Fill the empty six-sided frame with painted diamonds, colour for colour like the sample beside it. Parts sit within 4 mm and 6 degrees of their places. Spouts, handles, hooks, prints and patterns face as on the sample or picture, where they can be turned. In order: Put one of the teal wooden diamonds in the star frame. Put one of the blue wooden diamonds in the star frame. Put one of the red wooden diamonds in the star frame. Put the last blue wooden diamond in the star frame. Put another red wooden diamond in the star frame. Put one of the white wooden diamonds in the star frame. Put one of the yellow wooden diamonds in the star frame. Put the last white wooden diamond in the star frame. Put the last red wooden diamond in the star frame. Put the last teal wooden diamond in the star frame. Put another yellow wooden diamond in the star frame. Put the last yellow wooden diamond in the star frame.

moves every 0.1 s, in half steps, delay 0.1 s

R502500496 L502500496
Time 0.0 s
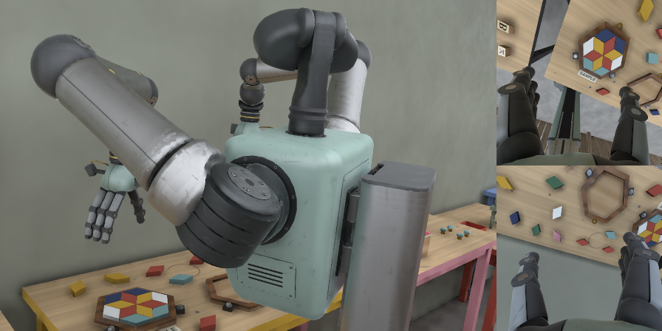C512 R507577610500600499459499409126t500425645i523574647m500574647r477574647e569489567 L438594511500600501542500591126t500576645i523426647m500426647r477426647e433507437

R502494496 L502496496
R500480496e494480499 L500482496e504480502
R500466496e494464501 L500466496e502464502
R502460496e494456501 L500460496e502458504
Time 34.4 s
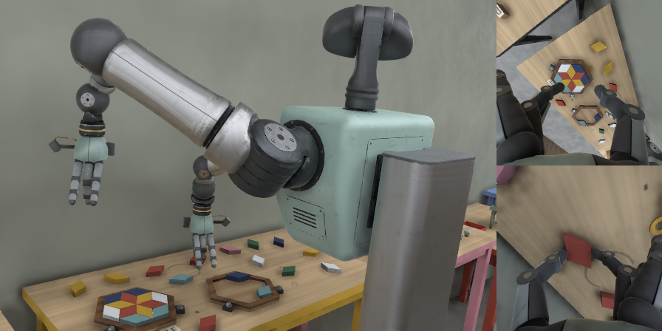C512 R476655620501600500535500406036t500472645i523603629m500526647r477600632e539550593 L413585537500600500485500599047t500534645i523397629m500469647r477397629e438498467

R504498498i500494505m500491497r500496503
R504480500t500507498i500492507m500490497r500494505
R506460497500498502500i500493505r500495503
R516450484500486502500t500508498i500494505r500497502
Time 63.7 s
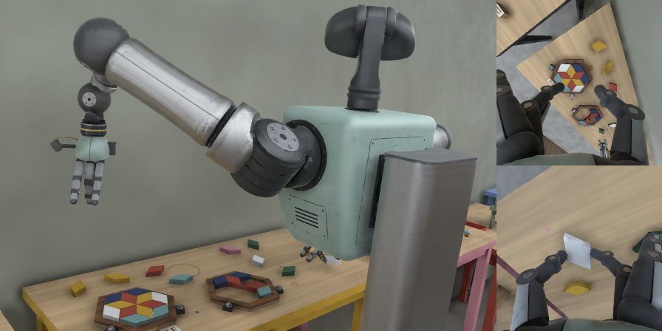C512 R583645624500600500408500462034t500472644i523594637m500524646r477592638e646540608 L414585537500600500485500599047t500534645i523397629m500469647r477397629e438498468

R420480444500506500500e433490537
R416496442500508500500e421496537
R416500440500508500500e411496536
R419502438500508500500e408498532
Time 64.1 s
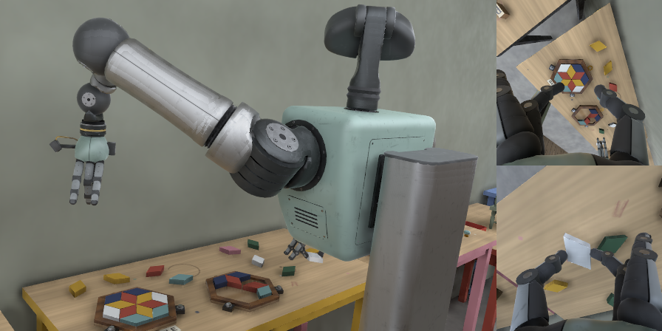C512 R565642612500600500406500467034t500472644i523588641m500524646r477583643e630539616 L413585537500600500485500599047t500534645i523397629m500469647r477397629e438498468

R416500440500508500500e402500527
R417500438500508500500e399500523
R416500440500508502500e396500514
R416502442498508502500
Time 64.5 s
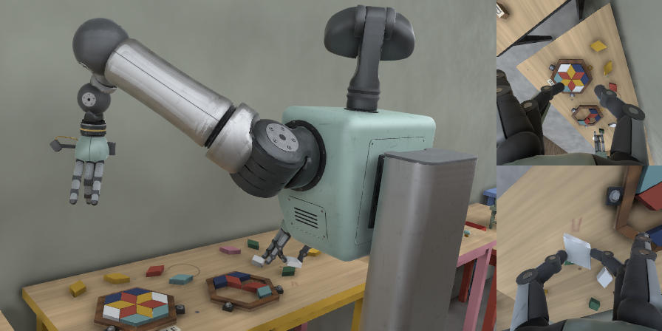C512 R546642599500600500404500473034t500472644i523588641m500524646r477583644e608539620 L413585537500600500485500599047t500534645i523397629m500469647r477397629e438498468

R418502440498508502500
R426506445500506500500
R435512452500504500500
R456520467500504502500
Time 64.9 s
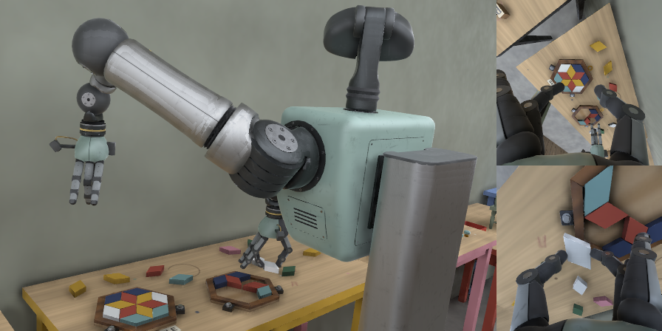C512 R529643587501600500403501477034t500472644i523588641m500524646r477583644e587542619 L413585537500600500485500599047t500534645i523397629m500469647r477397629e438498468

R476524481
R491518493
R500510498
hold
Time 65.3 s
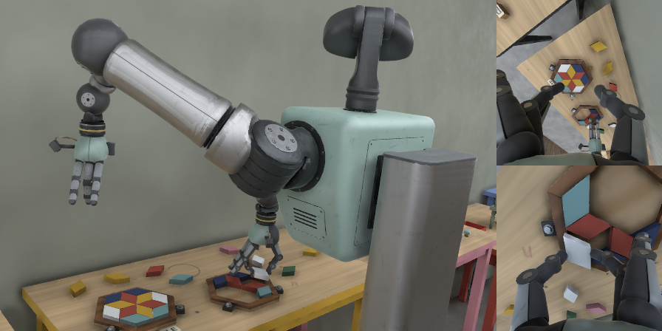C512 R526647585500600500402500478034t500472644i523588641m500524646r477583644e583545618 L413585537500600500485500599047t500534645i523397629m500469647r477397629e438498468

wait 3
R502502498
hold
R504504500
R504502500
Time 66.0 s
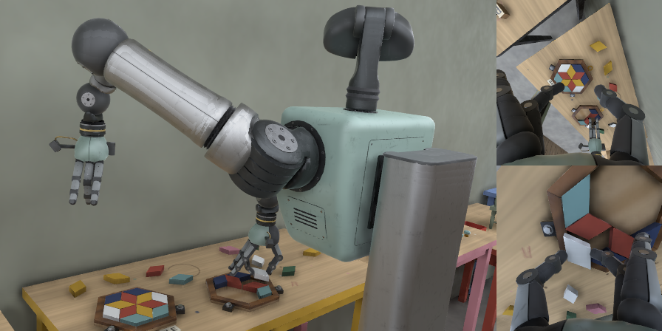C512 R526647585500600500402500478034t500472644i523588641m500524646r477583644e583545618 L413585537500600500485500599047t500534645i523397629m500469647r477397629e438498468

hold
hold
hold
R504508498500502500500
R508514499
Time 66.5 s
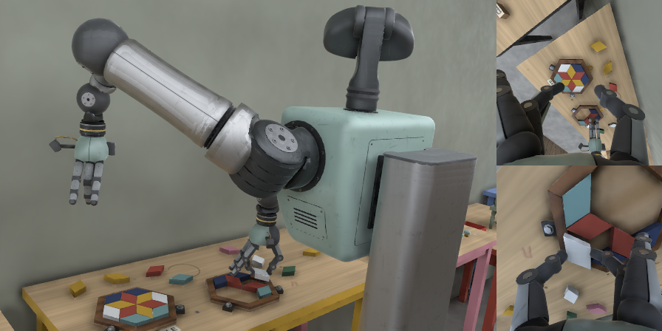C512 R526648585500600500402500479034t500472644i523588641m500524646r477583644e584545619 L413585537500600500485500599047t500534645i523397629m500469647r477397629e438498468

R506516501
R504516500
R502512498
R502506498e490494497
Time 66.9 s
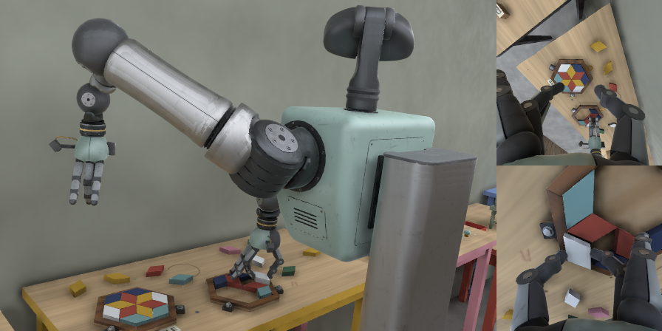C512 R527651585500600499402500479034t500472644i523588641m500524646r477583644e584547618 L413585537500600500485500599047t500534645i523397629m500469647r477397629e438498468

hold
hold
R502502498500502500500
hold
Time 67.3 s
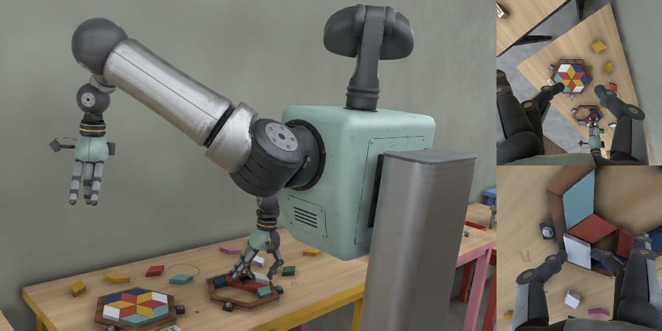C512 R527651585500600500402500480034t500472644i523588641m500524646r477583644e583546618 L413585537500600500485500599047t500534645i523397629m500469647r477397629e438498468

hold
R496502496500498500500
R493502493
hold
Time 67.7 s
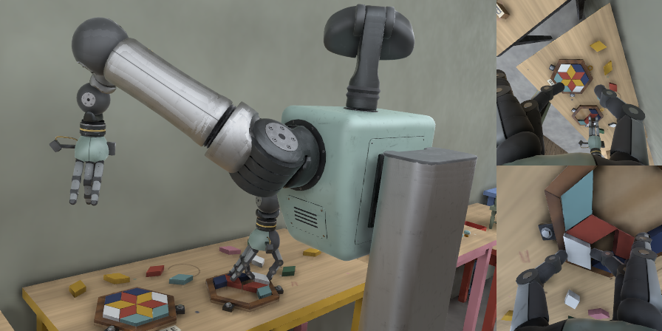C512 R526651584500600500402500479034t500472644i523588641m500524646r477583644e582547618 L413585537500600500485500599047t500534645i523397629m500469647r477397629e438498468

R500504498
R502506500
R502506500
hold
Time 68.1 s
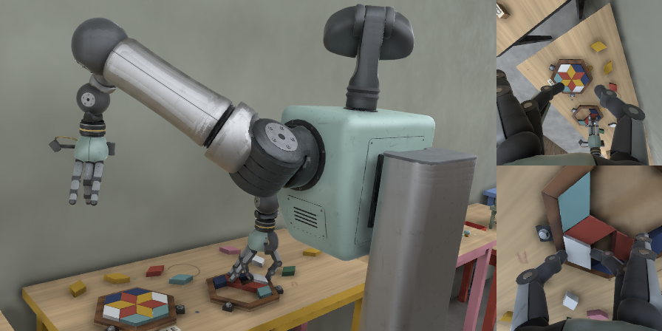C512 R526652584500600500402500479034t500472644i523588641m500524646r477583644e582547618 L413585537500600500485500599047t500534645i523397629m500469647r477397629e438498468

R502502498
R502502498
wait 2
R504502500t500503499i500501500m500495499r500503498
R504504500t500501500m500499500r500501500
R504504498t500499500m500501500
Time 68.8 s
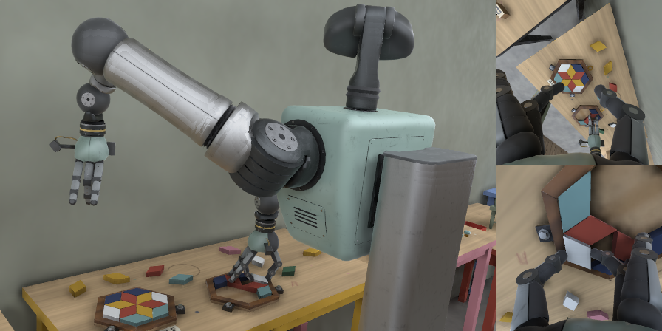C512 R526652584500600500402500479035t500472644i523588641m500525646r477583644e582547618 L413585537500600500485500599047t500534645i523397629m500469647r477397629e438498468

R504502498t500499500
R504500500t500499500i500498501m500501500r500501500
R504496500t500498500i500499501m500501500r500502499
R504480500t500496500i500501499m500505500r500502499
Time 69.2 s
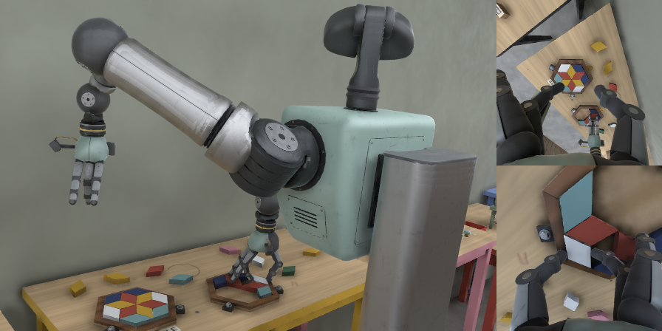C512 R526652584500600500402500479038t500471645i523587641m500526646r477585642e582547618 L413585537500600500485500599047t500534645i523397629m500469647r477397629e438498468

R507464507t500497500i500503498r500503498
R524460533500508500500i500507495r500507495
R544468559500516500500i500509493r500512491
R554480577500520500500t500499500i500508494m500501500
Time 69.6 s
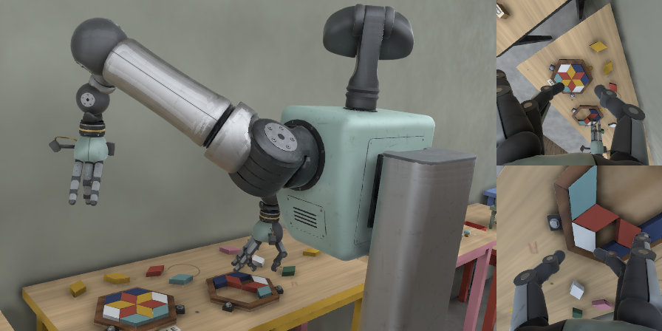C512 R531644591500600500401500485045t500468644i523591639m500531646r477589640e592542620 L413585537500600500485500599047t500534645i523397629m500469647r477397629e438498468

R559492585500524500500i500510492e582484505
R559500585500528500500i500510492r500506496e572486502
R559502585500530500500e569490498
R559502585500532500500r500504497
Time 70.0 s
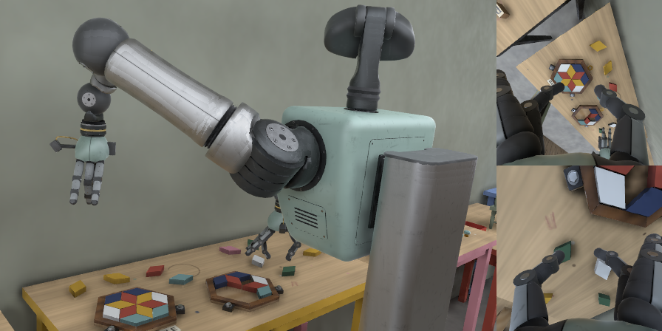C512 R544643610500600499400500506046t500467644i523600632m500531646r477596635e609540620 L413585537500600500485500599047t500534645i523397629m500469647r477397629e438498468

R559500585502534500500i500502498r500506494
R561502585502536500500
R559500583500534500500i500501499
R559502585500532500500i500503497
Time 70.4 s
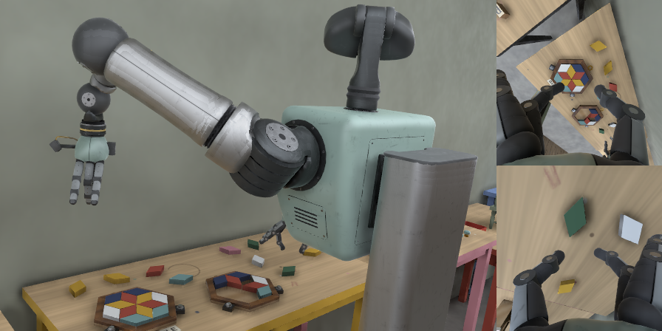C512 R556643630500600499405500532046t500467644i523600631m500531646r477601630e622540618 L413585537500600500485500599047t500534645i523397629m500469647r477397629e438498468

R557502585500532498500r500501500e521496494
R557502583502530498500e515494496
R555502583502526500500e510496497
R552508574500522500500e500500500
